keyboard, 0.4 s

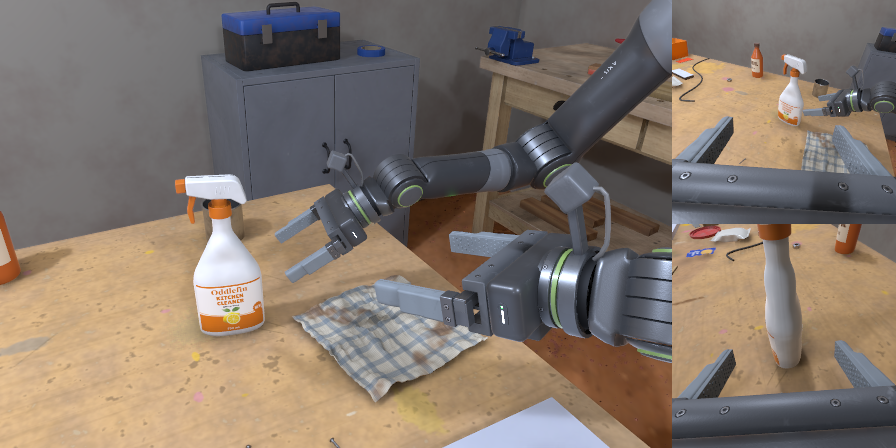R -75 460 756, -84 51 -19, -22 0 97, 110. L 87 285 444, -71 26 66, 68 0 73, 110. Camera 1363, 0 47 88, 100 0 0

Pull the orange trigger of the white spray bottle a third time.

R> d6 r2 w1
